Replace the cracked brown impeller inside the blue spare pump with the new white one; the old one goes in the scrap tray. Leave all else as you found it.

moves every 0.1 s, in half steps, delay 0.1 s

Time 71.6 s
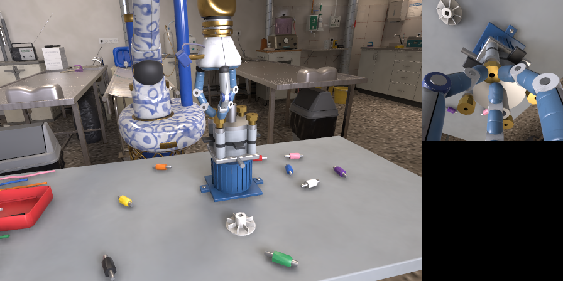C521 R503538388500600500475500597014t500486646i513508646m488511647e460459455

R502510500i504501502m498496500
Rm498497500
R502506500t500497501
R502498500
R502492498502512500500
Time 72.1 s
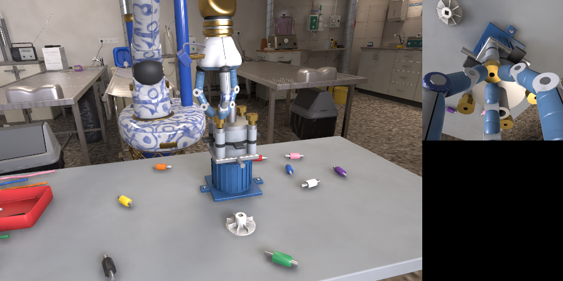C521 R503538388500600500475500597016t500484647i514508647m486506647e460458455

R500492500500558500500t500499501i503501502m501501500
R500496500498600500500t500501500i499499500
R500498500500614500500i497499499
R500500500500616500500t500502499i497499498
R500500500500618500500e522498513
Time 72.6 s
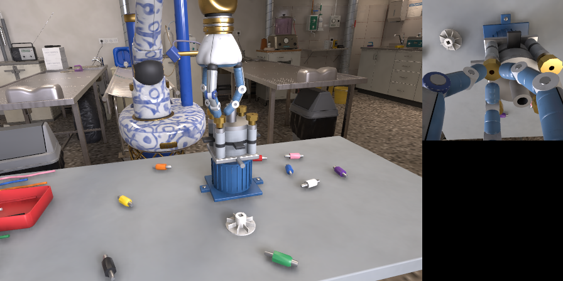C521 R503537388500600500547500588017t500484647i515508648m487507647e462458457

R500498500500620500500
R500500500500618500500
R498500500500618500500
R500500500500616500500
R502500500500616500500
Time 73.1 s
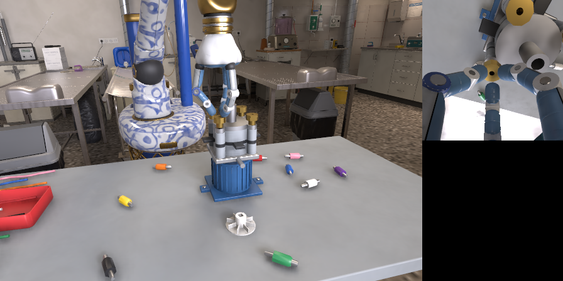C521 R503537388501600500599499484015t500485647i514508646m487507647e468458460

R500500500500618502500
R498500500500618500500
R498500500500616500500
R500500500500618500500
R502500500500618500500e524504511
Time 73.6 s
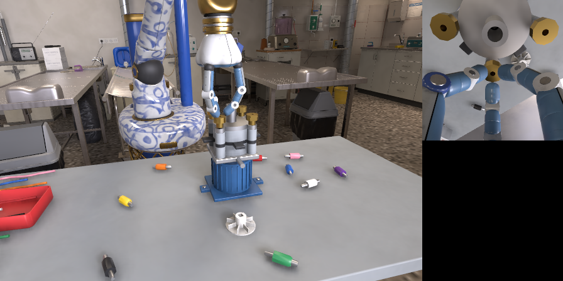C521 R503537388500600500539500408015t500485647i514508646m487508647e471458461

R500500500500618500500
R500500500500618500500
R498500500500616502500
R498500500500618502500
R500500500498618500500
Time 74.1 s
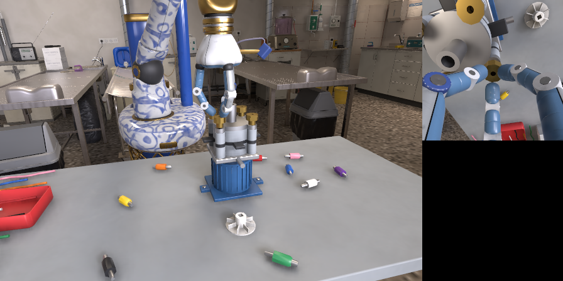C521 R503537388500600500425500433015t500485647i514508646m487508647e478460464

R500500500498618500500
R500502502500604500500
R500510500500560500500
R500516500500504500500
R500512502500442500500
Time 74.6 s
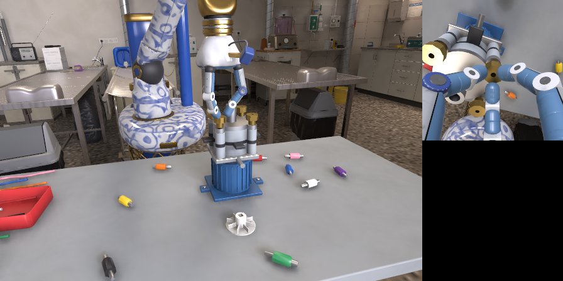C521 R503538388500600500400500497014t500485647i513507645m486507647e481461466

R502512502502398500500
R502510500502380500500i501500502m500502500
R502510500502378500500e486498491
R502510500502378500500i502500503m501503500e485498493
R502510502502378500500i503500503e484498490
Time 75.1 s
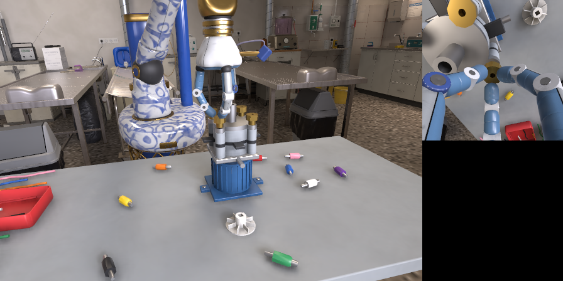C521 R503538388500600499444499417014t500485647i511508645m486507646e477459464

R500510502502378500500i504500503
R500510502502378500500i505500503
R500510502502378500500i506500504m501500500
R498510502502378500500m501499500
R498510502502380502500i508501504
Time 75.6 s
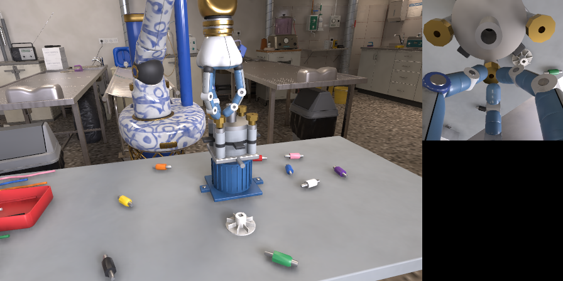C521 R504538388501600499560499420013t500485647i510507645m487509647e470458461

R500510500502378502500
R500512500502378502500i509501504m500499500
R498510500502378502500i510502504
R498510500500380502500i511502505
R498510500500378500500
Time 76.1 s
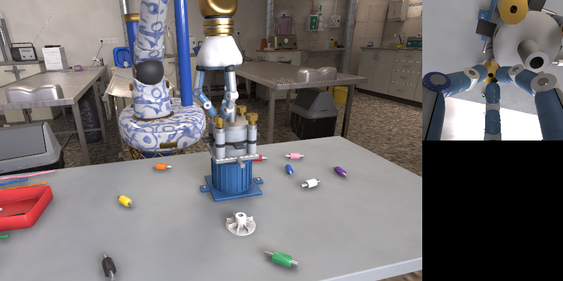C521 R504538388500600500598500521013t500485646i511506645m487508647e466458459

R498510500502380500500i511503505
R498510500500378500500e489502492
R500510500500380500500i512504505
R500512500500380500500
R498512498500380500500i512504505
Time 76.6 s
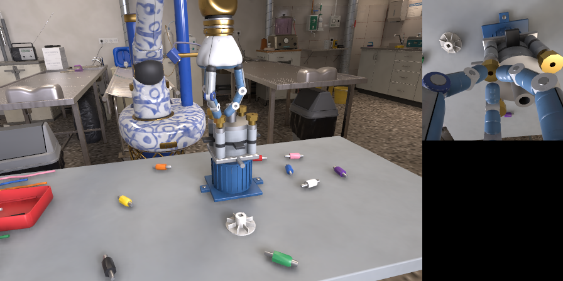C521 R504538389500600500524499597014t500485647i512506646m487508647e462458456

R498512498500394500500i512505505
R500512498498438500500
hold
hold
R498502498
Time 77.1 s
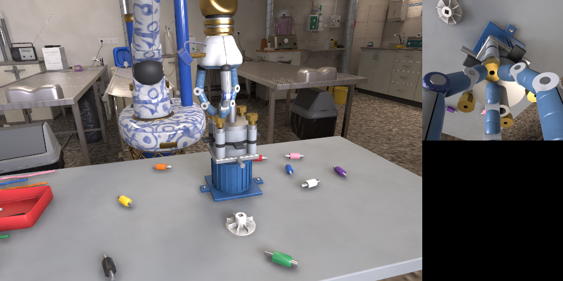C521 R503538389500600499475501597015t500485647i513507646m487508647e460458455

R498494498502506498500i512504505
R498494498500548498500i511504505
R500496498498594500500i497499499
R500498500500614500500i491497496
R500498500500618500500i490497496
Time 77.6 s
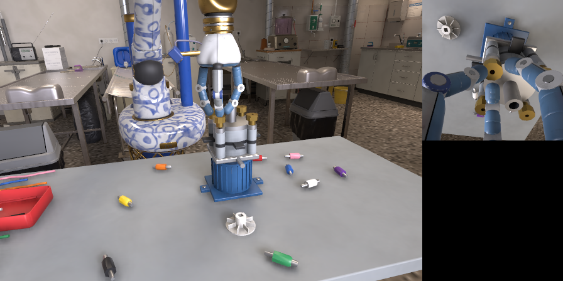C521 R503537388500600500523500597020t500485647i521510650m487508647e461458456

R500498500500618500500
R500500500500620502500
R500500500500620502500
R500500500500618500500
R500500500500618500500
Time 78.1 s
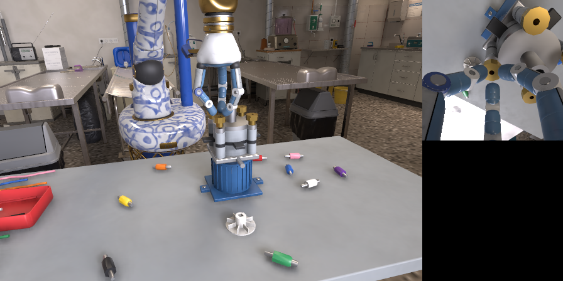C521 R504537388500600500598500522015t500485647i514508647m487508647e465458458

R500500500500620500500e522500511
R500500500500620500500
R500500500500616500500
R498500500500616500500
R500500500500618500500
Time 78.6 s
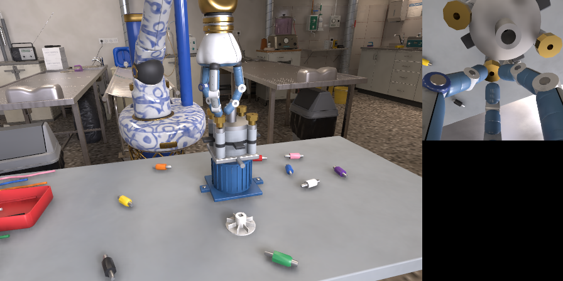C521 R503537388500600500552500415015t500485647i514508647m487508647e471458461

R500500500500618500500
R500500500500616502500
R500500500500618502500
R500500500498618500500
R498500502498616500500e522504513
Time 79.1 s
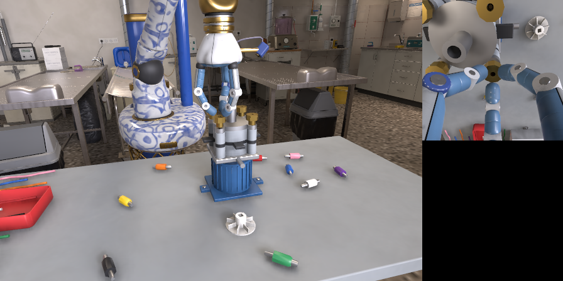C521 R504537388500600500446500416015t500485647i514508647m487508647e475459463

R498500502500618500500
R500500500500618500500
R500500500500610500500
R500508500500568500500
R500516500500516502500
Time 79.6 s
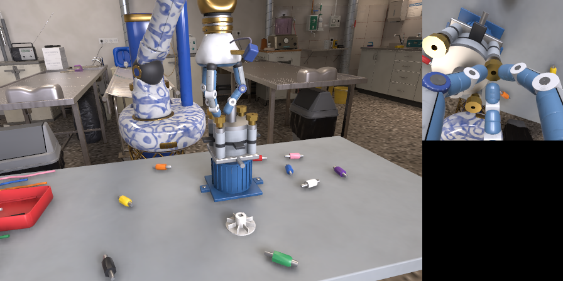C521 R503537388501600500400501496015t500485647i513508647m487508647e481461465

R500512500500454500500
R502510502502406500500
R502510502502382500500
R502510502502380500500i503499502
R502510502502380500500
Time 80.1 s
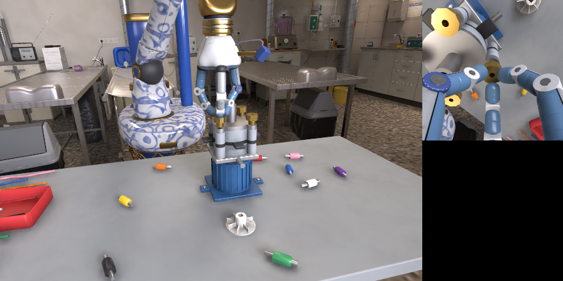C521 R503538388500600499424499434014t500485647i511509645m487508647e478460464

R502510502502378500500i504498502
R502508502504376501500i505498503
R502508502504378501500i506498503e488500489
R500508502502380500500i507498503e489500492
R499508504502378500500
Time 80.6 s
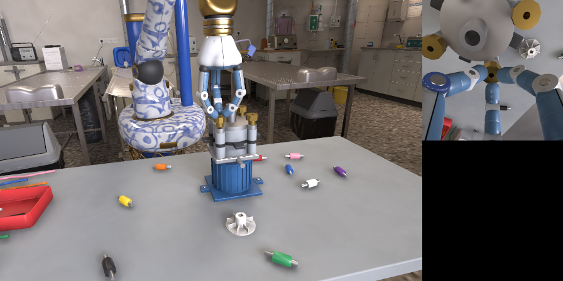C521 R503538388501600499537499407013t500485646i510508645m486508647e472458462

R500508502502380500500i508498504
R500508502502378500500i509498504
R500508502502378502500
R500510502500378502500i510499504
R498510502500378500500
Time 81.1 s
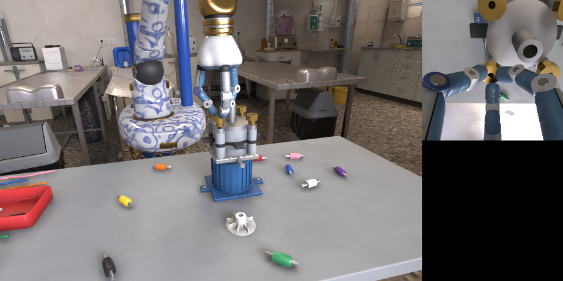C521 R504538388501600499600499494013t500485646i511506645m486508647e467458459

R498510500502380500500i511500505
R498510500502380502500i511501505
R498510500500378502500t500499500i512501505
R498510500500380500500i512502505
R498510498500378500500
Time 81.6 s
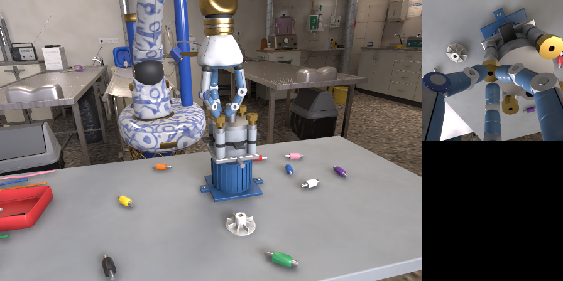C521 R504538389500600500549500587014t500484647i512505646m486508647e462458456

R498510498500380500500i512503505
R498510498500386500500t500501500e489500494
R499510496498428500500i511504504e495500497
Re496500499
R498512498500494498500i511503504
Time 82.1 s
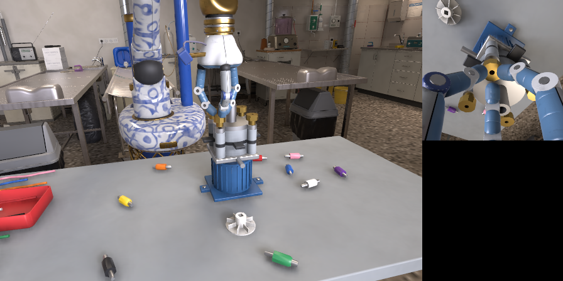C521 R504537389500600500475500597015t500485646i513507646m486508647e460459455

R498510498
Ri511503505
hold
R498500498
R498492498500506500500i511504505
R498494498500548500500i509503503
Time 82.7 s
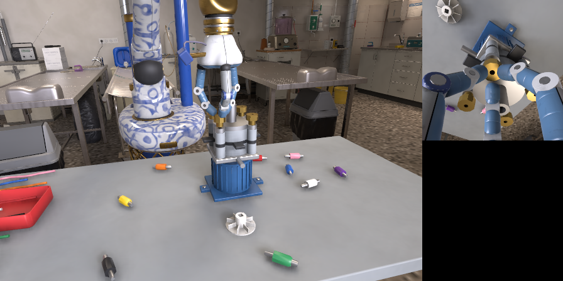C521 R503537388500600500476500597018t500485646i519508649m486508647e459458455

R500494500498594500500i495499498
R500498500498614500500i491498496
R500500500500616500500
R500500500500620500500i495499498
R500500500500620500500
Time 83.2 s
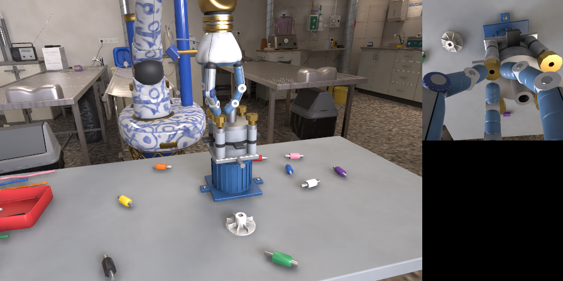C521 R503536388500600500553500585017t500485647i516509647m486508647e462458457

R500500500500618500500
R500500500500618500500
R500500500500616500500
R500500500500618500500
R500500500500618500500
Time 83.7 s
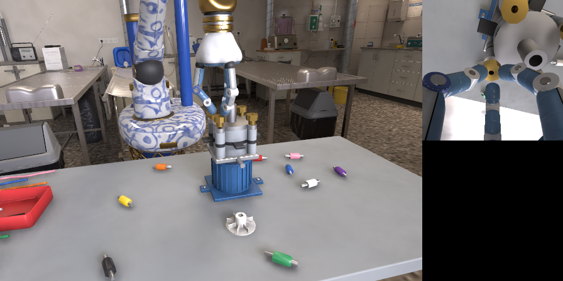C521 R503536388501600500598499478015t500485647i514508647m486508647e467458460

R500500500500620500500e524504511
R500500500500620500500
R500500500500618500500
R498500500500618500500
R500500500500618500500
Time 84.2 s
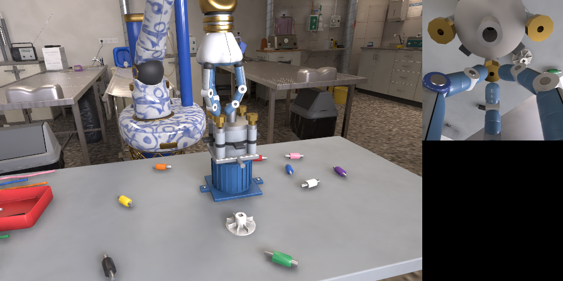C521 R503536388500600500522500402015t500485647i514508647m486508647e472458462

R500498500500618500500
R498498500500618500500
R500500502500618500500
R500502502500618500500
R500500500500618502500
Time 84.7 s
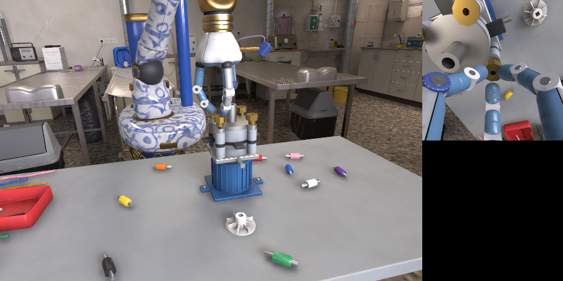C521 R503536388500600500421500439015t500485647i514508647m486508647e477459464

R500500500500610502500
R500510500500568500500
R498518500500514500500
R500514500500452500500e500500498
R502510502500404500500
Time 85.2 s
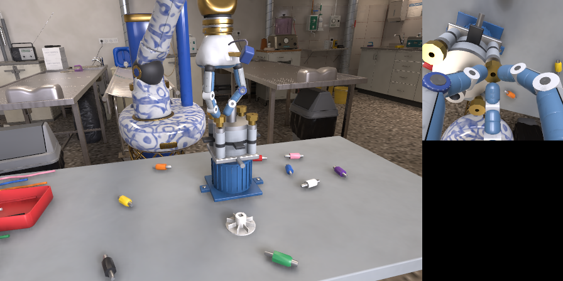C521 R503538388500600500400500491014t500485647i512507645m486508647e480460465

R504510503502384500500i502500502
R502510502502380500500i503499502
R502510502502380500500
R502510502502378500500i504498503
R502510502504378501500t500499500i505498503
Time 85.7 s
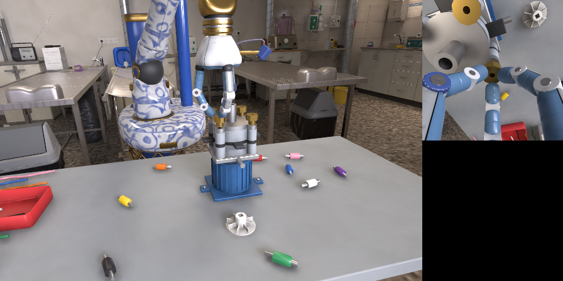C521 R503538388500600499460499408014t500485646i511509645m486508647e474459463

R502510502504380501500
R500510502502380500500i506498503
R500510502502376500500i507499504
R500510502502378502500i508499504m501500499
R500510502502380502500
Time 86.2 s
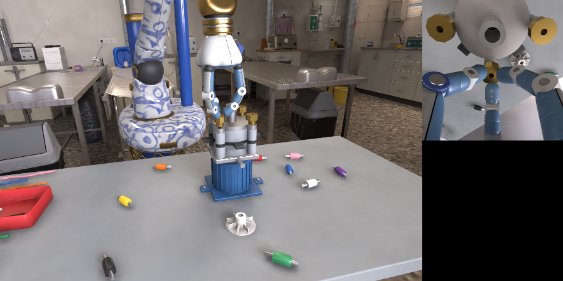C521 R504538388501600499566499425014t500484646i510507645m486508647e469458460

R498510502502380502500i509499504
R498510502502380500500t500501500i510500505e491502492
R498510500502380500500i511500505m500500501
R498510500500380502500
R498510500500378502500i512502505
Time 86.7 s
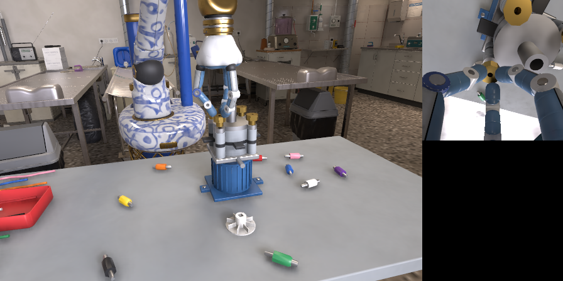C521 R504538388501600500599499515013t500484647i511506646m487508646e466458459

R498510500500380502500
R498510498500380500500i512503505
R498512498500380500500i512503505
R498512498500380500500
R498512498500388500500i511504505
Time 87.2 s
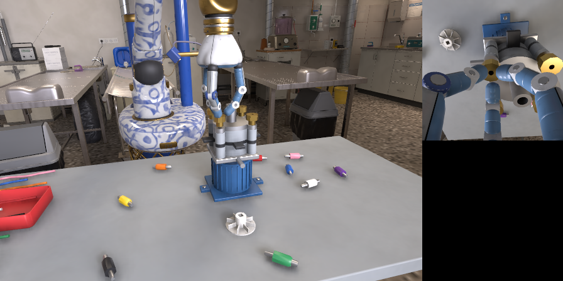C521 R504537389500600500517500599014t500485647i513506646m487508647e460459455

R498512498500428500500
Ri511504505
hold
hold
R499502496t500495500i517507504m495503499
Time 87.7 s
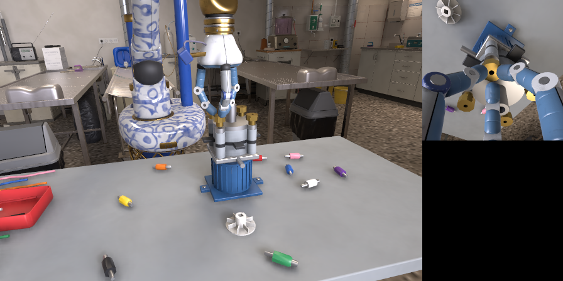C521 R503537389499600500475500597014t500485647i513507646m487508647e459459454

R499492496500504498500t500491500i522510504m492505500
R498492498500536500500i522511503
R500494500498572500500i500502498
R502498500498588500500i491498497m498501500
R500500500500590500500i489496497
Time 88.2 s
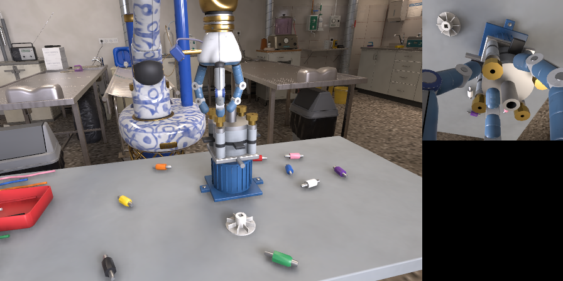C521 R504536388500600500512500599039t500476647i530515649m479512647e460458455

R500500500500590500500
R500500500500590500500
R500500500500592500500
R500502500500586500500
R500512500500552500500
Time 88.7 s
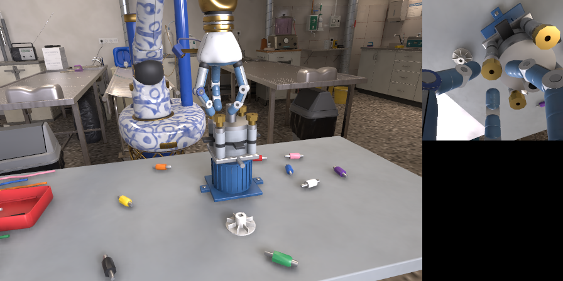C521 R503536388500600500583500556033t500476647i522512647m479512647e463458457

R498522500t500503500i497499500m503498500
R498520500500502500500t500508500i492496500m508495500
R500512500t500505500i495497500m505497500
Rt500500499i495497500m505497500
Rt500502499i498499499m502499499
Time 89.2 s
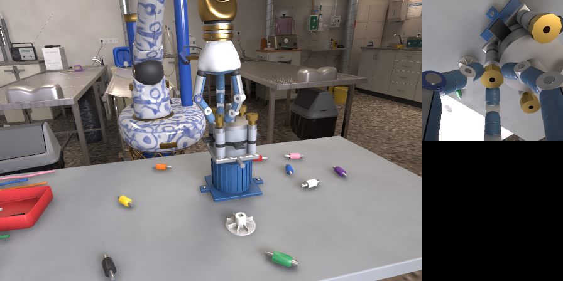C521 R503540388500600500591500542024t500479647i517510647m484510647e464458457

Rt500508497i492496496m508495496
Rt500514495i487493492m514492492
Rt500516493i483491490m517490490
R500500500500494500500i484491491
R502500500500458500500t500514494
R502500500500422500500i485491492e496500497
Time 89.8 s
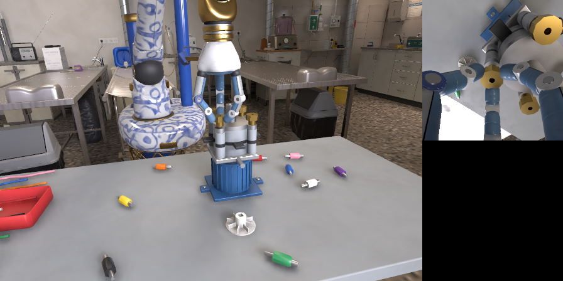C521 R503540388500600500588500548020t500481646i515509646m485509646e464458457

R502498500500406500500
R502498500500402500500
R502500500500402500500
R500498500500410500500
R500496500500444500500
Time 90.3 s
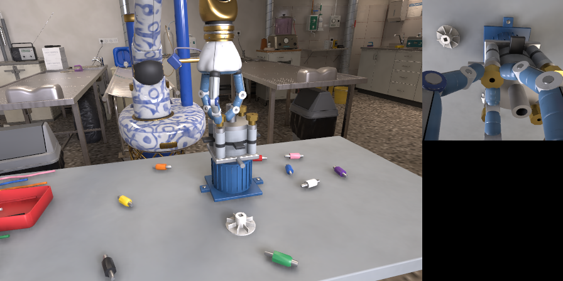C521 R503540388500600500510500599020t500481647i516508646m485509646e461459455

R500494500500482500500
R502494502
Rt500512495i486493493m513490493
R500498500
Rt500513494i484493492m514489491
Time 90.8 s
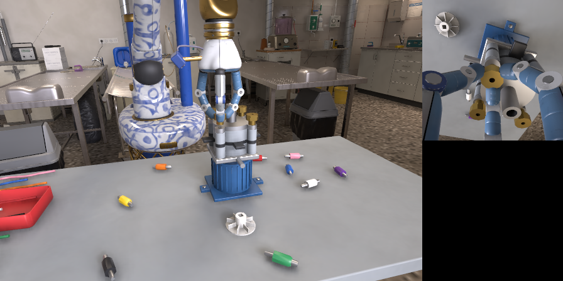C521 R503539388499600500502500600021t500481647i516509646m485509647e460459455

R500496500t500510496i489495495m511492494
R500476500i489494495
R498456502
R485450505500514500500m512492493
R465454511502534500500
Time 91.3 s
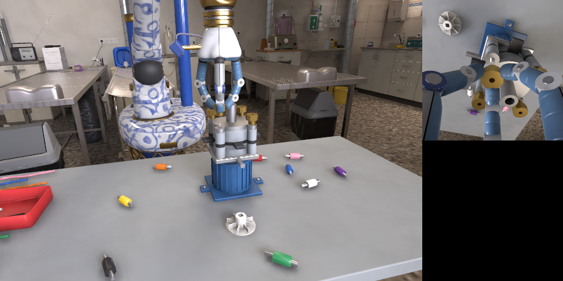C521 R502532389500600499507501600021t500481647i516509646m484509647e459457457

R430472520500566500500
R400492528500594500500t500512494i486492493m514490492
R391504534500608500500t500514494i485492492m515489491
R397516532502612500500i484491491m516489490
R413538527502614500500t500514494
